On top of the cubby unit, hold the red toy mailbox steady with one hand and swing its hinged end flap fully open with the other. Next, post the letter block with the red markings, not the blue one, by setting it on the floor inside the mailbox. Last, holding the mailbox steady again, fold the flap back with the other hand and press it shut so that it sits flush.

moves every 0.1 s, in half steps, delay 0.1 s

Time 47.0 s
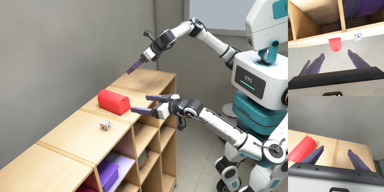C531 R474624530431566531540500591104e561588573 L484638464422523558441500419100e598655396

hold
hold
hold
hold
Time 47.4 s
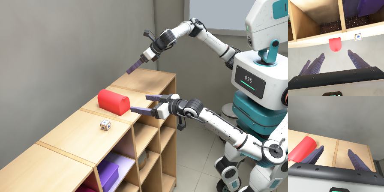C531 R474624530431566531540500591104e561588573 L484638464422523558441500419100e598655396

done
